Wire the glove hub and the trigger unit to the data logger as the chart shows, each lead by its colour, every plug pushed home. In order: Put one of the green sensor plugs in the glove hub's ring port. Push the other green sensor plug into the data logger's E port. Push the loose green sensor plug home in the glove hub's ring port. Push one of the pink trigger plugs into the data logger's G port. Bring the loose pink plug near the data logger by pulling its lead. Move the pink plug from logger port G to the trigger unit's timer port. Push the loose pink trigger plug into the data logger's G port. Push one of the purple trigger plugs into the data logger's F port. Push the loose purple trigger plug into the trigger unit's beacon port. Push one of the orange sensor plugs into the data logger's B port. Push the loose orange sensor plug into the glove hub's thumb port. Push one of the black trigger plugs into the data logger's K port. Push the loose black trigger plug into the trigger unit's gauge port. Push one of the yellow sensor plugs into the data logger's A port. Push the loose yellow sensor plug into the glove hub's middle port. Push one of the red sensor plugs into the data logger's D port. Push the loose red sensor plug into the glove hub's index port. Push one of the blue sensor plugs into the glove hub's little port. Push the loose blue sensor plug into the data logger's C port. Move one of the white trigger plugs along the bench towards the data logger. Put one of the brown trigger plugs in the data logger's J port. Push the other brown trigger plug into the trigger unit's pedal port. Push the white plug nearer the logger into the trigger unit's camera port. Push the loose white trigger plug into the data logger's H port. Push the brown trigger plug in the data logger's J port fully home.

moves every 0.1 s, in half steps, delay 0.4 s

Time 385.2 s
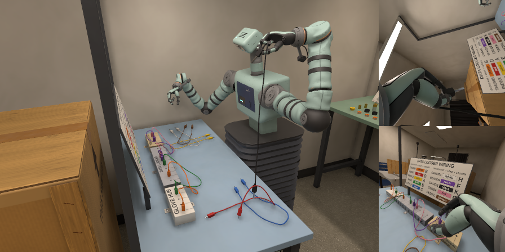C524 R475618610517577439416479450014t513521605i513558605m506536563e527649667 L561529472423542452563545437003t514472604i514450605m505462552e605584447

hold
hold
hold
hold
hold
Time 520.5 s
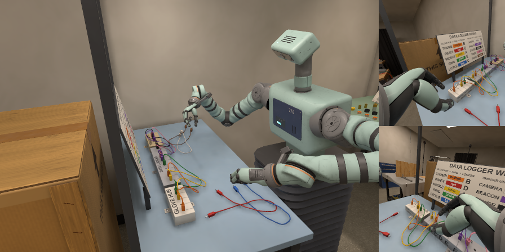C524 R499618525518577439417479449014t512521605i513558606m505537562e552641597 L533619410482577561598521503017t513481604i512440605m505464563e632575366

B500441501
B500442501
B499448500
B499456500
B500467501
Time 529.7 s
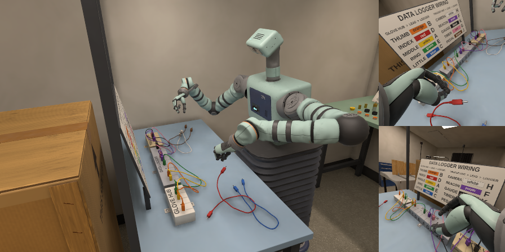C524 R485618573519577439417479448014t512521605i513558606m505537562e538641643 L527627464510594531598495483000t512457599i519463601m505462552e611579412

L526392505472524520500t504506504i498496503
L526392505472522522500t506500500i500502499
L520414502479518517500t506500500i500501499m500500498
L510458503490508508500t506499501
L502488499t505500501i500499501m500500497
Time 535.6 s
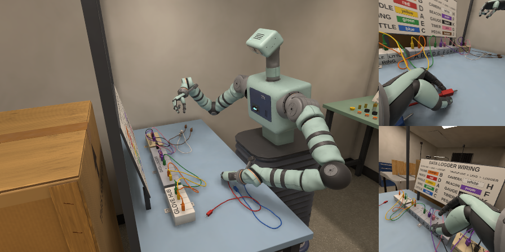C524 R485618574519577439417479448014t512521605i513558606m505537562e538641643 L537675497504564577600500495007t513475604i513448605m505464562e612623418

Lt501494498i501507497
Lt502486495i503514494m500500497
Lt502480492i504519491
Li503517492
Li503518492m500500497
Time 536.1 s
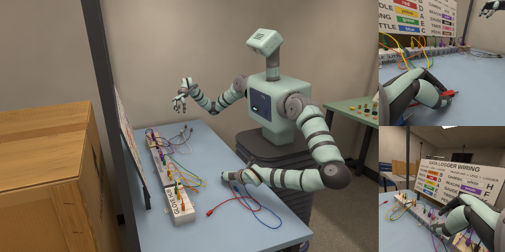C524 R485618574519577439417479448014t512521605i513558606m505537562e538641643 L537675497504564577600500495004t513474605i513451606m505464562e612623418

hold
Lm500500497
hold
hold
L503490501m500500498
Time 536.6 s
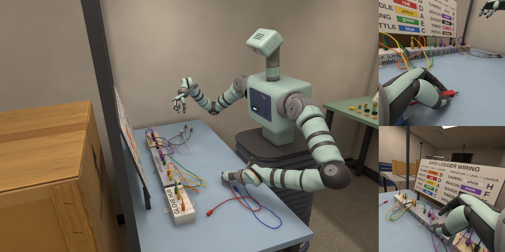C524 R485618574519577439417479448014t512521605i513558606m505537562e538641643 L537675497504564577600500495001t512472604i514453605m505463558e612623418

L503480501
L503466501
L501452502m500500498
L499440498497504499500
L496428495493510499500
L490416491488516496500
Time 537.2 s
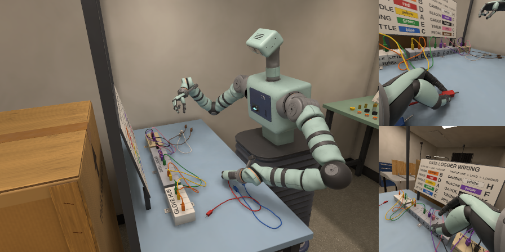C524 R485618574519577439417479448014t512521605i513558606m505537562e538641643 L537672497504564577600500495001t512471604i513453605m505463555e613622417

L486404486485520495500
L485398485482524494500
L486394486481526495500
L486392486480526498500
L488394486480528498500
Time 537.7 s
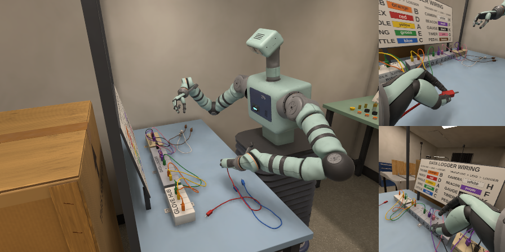C524 R485618573519577439417479448014t512521605i513558606m505537562e538641643 L536654495512569571599497486001t512471604i513453605m505463553e607604412

L491394484477528503500
L498392484474524511500
L506392482472522520500
L514394481470520527500
L518394480470518532500
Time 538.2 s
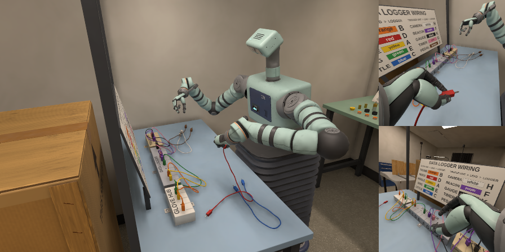C524 R485618574519577439417479448014t512521605i513558606m505537562e538641643 L532625490529581551593489464001t512471604i513453605m505463553e598586412

L519394479469516534500
L519396479470514536500
L518396480471514536500
L519398479472512537500
L519398479473510539500
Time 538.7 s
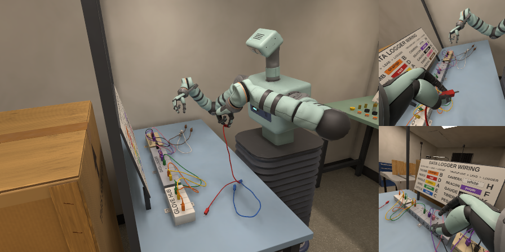C524 R485618574519577439417479448014t512521605i513558606m505537562e538641643 L534597483514597521586499449001t512471604i513453605m505463553e601571414

L521398478475510539500
L521400478477508538500
L521400478477506540500
L519402479477504540500
L519402479480502541500
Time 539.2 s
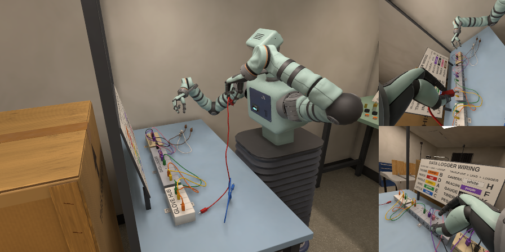C524 R485618574519577439417479448014t512521605i513558606m505537562e538641643 L538569476478597494577514438001t512471604i514453605m505463553e609563416

L519402479481502543500
L519402477483502542500
L519402477483500542500
L519406477484498541500
L518412480488498539500
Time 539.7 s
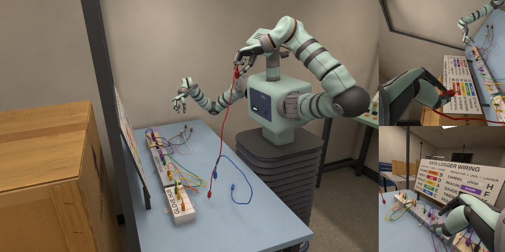C524 R485618574519577439417479448014t512521605i513558606m505537562e538641643 L542541469443579477566528431001t512471604i514453605m505463553e612559417

L514432486492498529500
L508458492495496519500
L503478497
hold
hold
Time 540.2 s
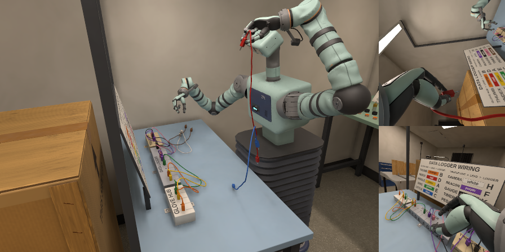C524 R485618574519577439417479448014t512521605i513558606m505537562e538641643 L546515463419549468554541426001t513471604i514453605m505463553e611558418

hold
hold
hold
Lt503482493m500499499
hold
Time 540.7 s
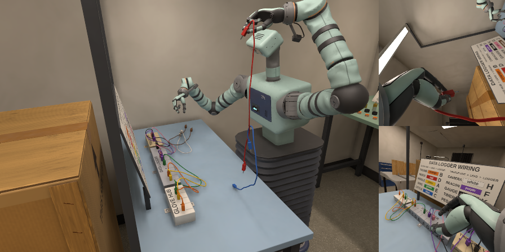C524 R485618574519577439417479448014t512521605i513558606m505537562e538641643 L546511462417544466552543426001t513471604i514453605m505463553e611557418

hold
hold
hold
hold
hold
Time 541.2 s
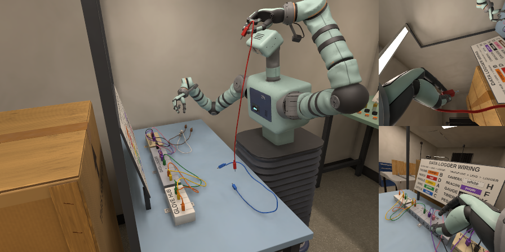C524 R485618574519577439417479448014t512521605i513558606m505537562e538641643 L546511462417544466552543426002t514472604i514453605m505462553e611557418

hold
hold
hold
hold
hold
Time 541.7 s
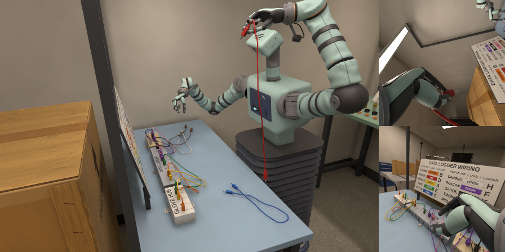C524 R485618574519577439417479448014t512521605i513558606m505537562e538641643 L546511462417544466552543426002t514472604i514453605m505462552e611557418

L501500513500506500500
L497506529503512497500
L492512549505518491500
L485516564506526489500
L483520574508530488500
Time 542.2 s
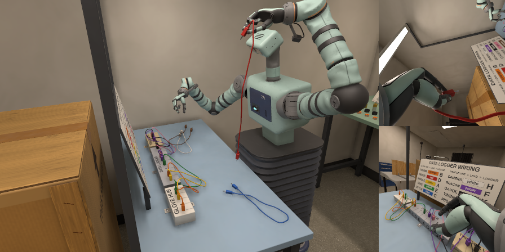C524 R485618574519577439417479448014t512521605i513558606m505537562e538641643 L546511462416544467552543426002t514472604i514453605m505462552e610557418

L482522577507530486500
L482522577507532484500
L482522577507532486500
L483522579507532486500
L482522577505532485500t500482493
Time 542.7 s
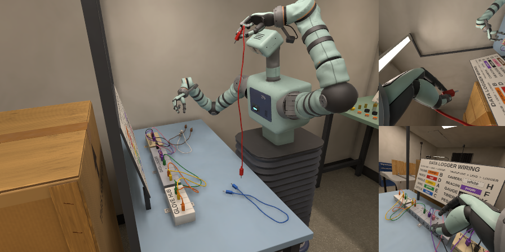C524 R485618574519577439417479448014t512521605i513558606m505537562e538641643 L542516479416553488539543418002t514472604i514453605m505462552e598556419

L480522577504532483500
L480522577505532485500
L480524577503532486500
L481526575503530486500
L483534563500524489500
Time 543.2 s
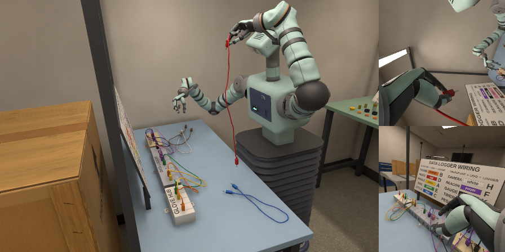C524 R485618574519577439417479448014t512521605i513558606m505537562e538641643 L536524501426565515520543412002t514472604i514453605m505462552e580555425

L486548549496514495500
L490562532492504501500
L491574521489498505500
L491580515490494506500
L489584509488492507500
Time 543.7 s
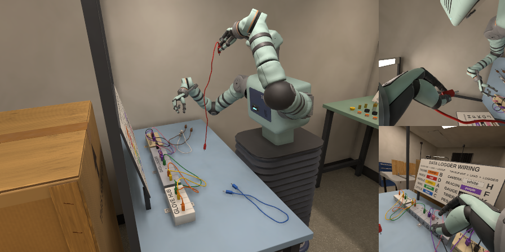C524 R485618574519577439417479448014t512521605i513558606m505537562e538641643 L530533522441574533502542409002t513471604i514453605m505462552e563559434

L481588501487492505500
L472592494488492503500
L468598490487492501500
L463600485485492500500
L463600483485490500500e488560498
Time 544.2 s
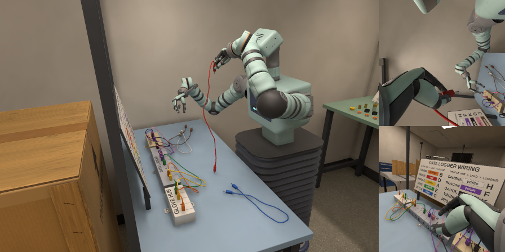C524 R485618574519577439417479448014t512521605i513558606m505537562e538641644 L526556527436574523504532405002t513471604i514453605m505462552e561567432

L463600483487490499500
L463600485487492499500
L462600486487490499500
L461594484489490500500
L458584483489492500500
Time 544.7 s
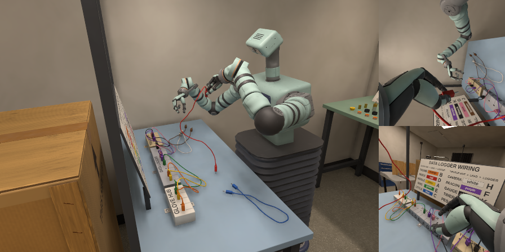C524 R485618574519577439417479448014t512521605i513558606m505537562e538641644 L515584523435575508511520403001t512471604i514453605m505462552e559583430

L455572484491494499500
L453560485496496500500
L451556486496496500500
L451556486496496500500
L451554486496496500500
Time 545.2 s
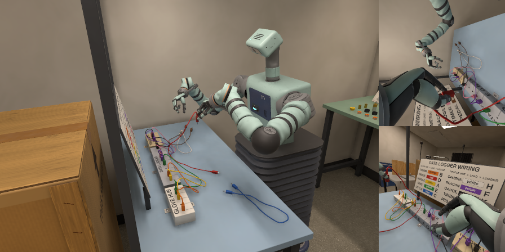C524 R485618574519577439417479448014t512521605i513558606m505537562e538641644 L503611518435576495519509402001t512471604i514453605m505462552e558599432

L451554486496496502500
L450554484498494501500
L451554486497496499500
L449554486496496500500t503482493
L448552485496496502500
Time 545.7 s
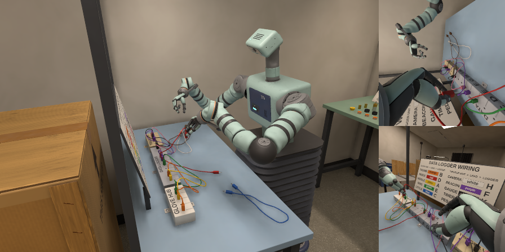C524 R485618574519577439417479448014t512521605i513558606m505537562e538641644 L489628514437577490522505403001t512471604i514453605m505462552e557609435

L451552486498496501500
L453550485497496499500
L460544486498496501500
L468532490498496501500i504519491
L480518493
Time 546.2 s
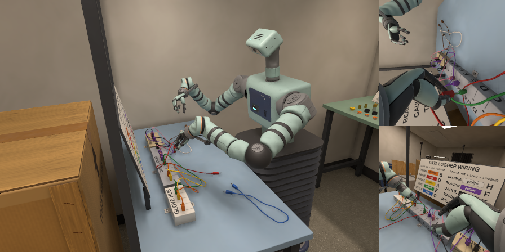C524 R485618574519577439417479448014t512521605i513558606m505537562e538641644 L475645511438577485526502403001t512471604i514453605m505462552e555616441

L491508495
hold
hold
L502496499
hold
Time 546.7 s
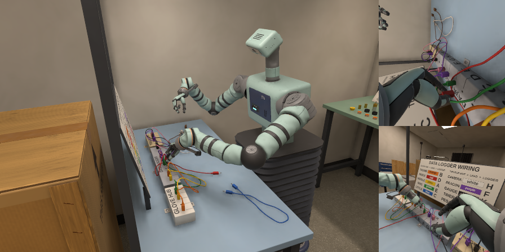C524 R485618574519577439417479448014t512521605i513558606m505537562e538641644 L466655508439577482528500404001t512471604i513453605m505462552e553619445

hold
hold
hold
hold
hold
L503496497
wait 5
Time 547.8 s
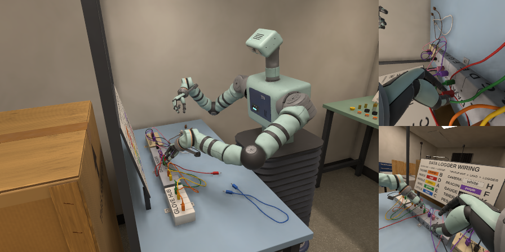C524 R485618574519577439417479448014t512521605i513558606m505537562e538641644 L466655508439577482528500404001t512471604i513453605m505462552e553619445

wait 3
L504498500503500501500
L506502500505500502500
L507504497505500502500
L506504498506500504500
L502504499505500502500
L500504500
L498504501
L498504501
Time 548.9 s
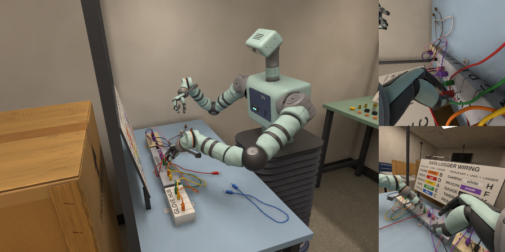C524 R485618574519577439417479448014t512521605i513558606m505537562e538641644 L466656508438577485528504404001t512471604i513453605m505462552e554621444

L500504500
L504504498
hold
L504502498
hold
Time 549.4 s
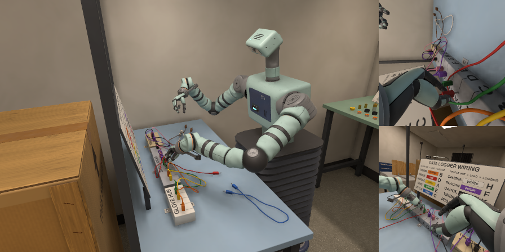C524 R485618574519577439417479448014t512521605i513558606m505537562e538641644 L465658508437577486528505404001t512471604i513453605m505462552e554622445

hold
hold
hold
hold
L501504497t504474488i505527485
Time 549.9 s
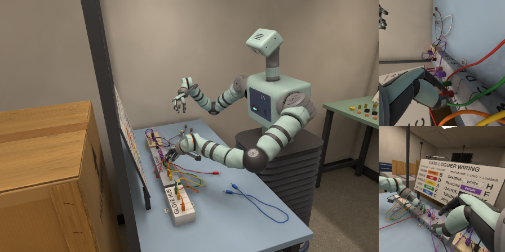C524 R485618574519577439417479448014t512521605i513558606m505537562e538641644 L466659508437576486528505404001t512471604i513453605m505462552e555622445

L503510497t505472487i506528484
L502516495t505472486i506529483
L501516493t505471486
L501520493500500500500
L501522491
L499518492i506530483
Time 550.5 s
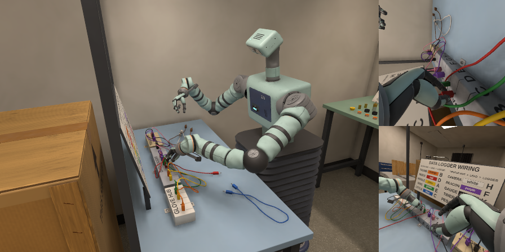C524 R485618574519577439417479448014t512521605i513558606m505537562e538641644 L466660508437576486528506404000t510471603i514453605m505462552e555623445

L499516492
hold
hold
hold
hold
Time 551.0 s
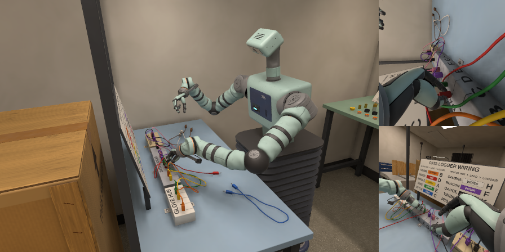C524 R485618574519577439417479448014t512521605i513558606m505537562e538641643 L466662508436576487528507404000t505469603i514453605m505462552e555624446

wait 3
L500512494
L500510496t510479491i504523488m500500502
L500506496t509494499i501506497m500500504
L503504497t508506502i499493500m500502507
L504502498t508508502i499490500m500501505
Lt506508501i499490500e502504504
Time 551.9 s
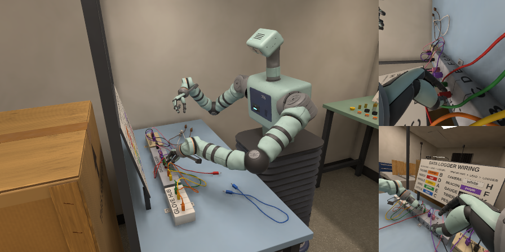C524 R485618574519577439417479448014t512521605i513558606m505537562e538641643 L466662508436576487528507404000t505470603i514453605m505462552e555624446

L504492500498504501500m500500502
L504488498497506499500t500502500i499498500
L501488497495510498500t499500500i500501500m500500502
L498488496493514499500m500500502
L499488498495512498500
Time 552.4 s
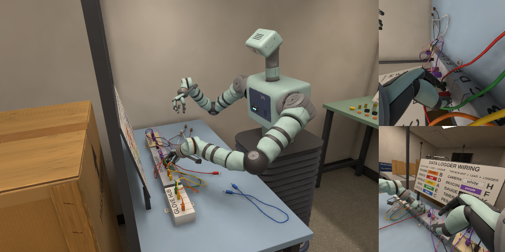C524 R484618574519577439417479448014t512521605i513558606m505537562e538641644 L466662508437576486528506404011t513477605i513444605m505463559e556624445

L499490498497506499500m500500502
L502494499498502501500
hold
hold
hold
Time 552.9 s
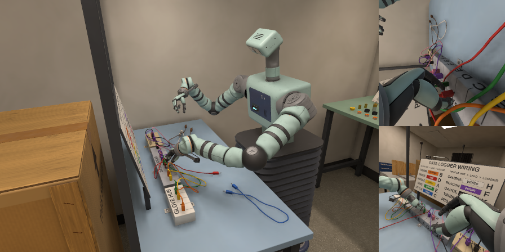C524 R485618574519577439417479448014t512521605i513558606m505537562e538641644 L466660508437577489518501402012t513478605i513443605m506464561e553619445

Lt500497500i500501500
Lt500495500i500504500
hold
Lt500495500i500504500
Lt499496500i500504500
Lt499496500i500504500
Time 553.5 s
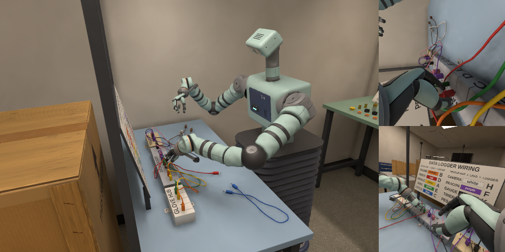C524 R485618574519577439417479448014t512521605i513558606m505537562e538641644 L465660508436576489518500402010t513476605i513444605m506464563e553619445

Lt499501500i500504500
Lt500501500i500504500
Lt501491498i501507498m500500499
Lt502483495i503513495m500500497
Lt503476491i504519491
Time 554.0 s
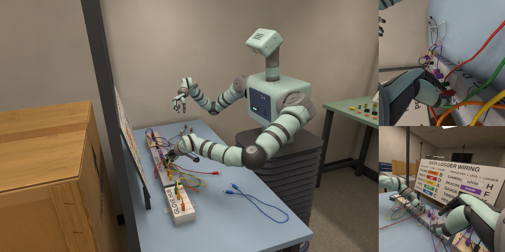C524 R485618574519577439417479448014t512521605i513558606m505537562e538641644 L466660508436576489518500402003t512472605i513450605m506464563e553619445

Lt502478491m500500497
Lm500500497
hold
Lm500500497
hold
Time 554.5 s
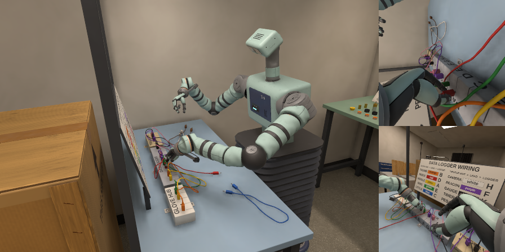C524 R485618574519577439417479448014t512521605i513558606m505537562e538641644 L466660508436576489518500402000t513470605i513452605m506464560e553619445

hold
L504500498t504471486i506526486m500500497
L503506497t504469484i506528484
L502510495
L501516493t505469484i506529484m500499498
L501518493
L501518493
L500518494i506530483
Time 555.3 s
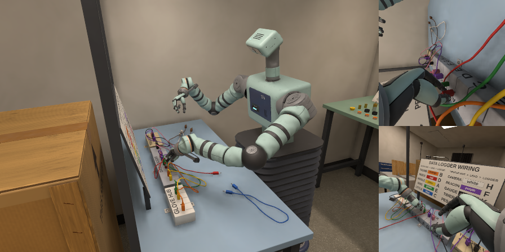C524 R485618574519577439417479448014t512521605i513558606m505537562e538641644 L466660507436576489518500402000t512469604i513452605m506463554e553619445

L498512496499500498500
L500510496
hold
hold
L500508496
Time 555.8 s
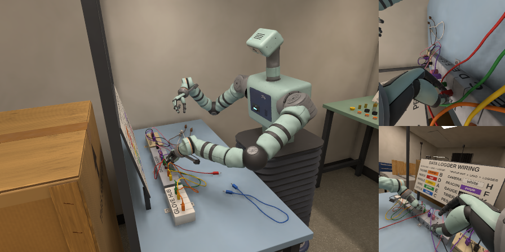C524 R485618574519577439417479448014t512521605i513558606m505537562e538641643 L466662507436576489518501402000t509469604i513451605m506462553e554620445

L503504497
L503498497
L504492498
L504490498
L504490500
L504490500
hold
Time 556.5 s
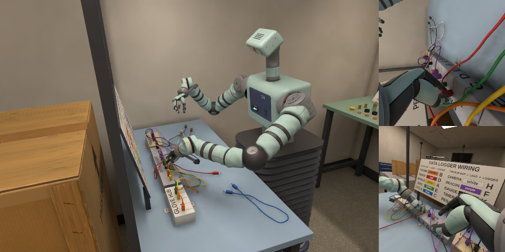C524 R484618574519577439417479448014t512521605i513558606m505537562e538641643 L466661507436576489518501402000t511469604i514451605m506462553e554620445

hold
hold
hold
hold
hold
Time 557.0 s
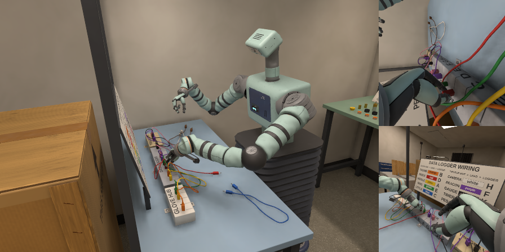C524 R484618574519577439417479448014t512521605i513558606m505537562e538641644 L466661507437577489518500402000t512469604i514451605m506462553e553619445

Lt504472486i505527485m500500501
Lt502486494i502514494m500501504
Lt500503499i499497499m500501508
Lt500510500i499491500m500500506
Lt500510500i499490500m500500503
Lt500510500m499500502
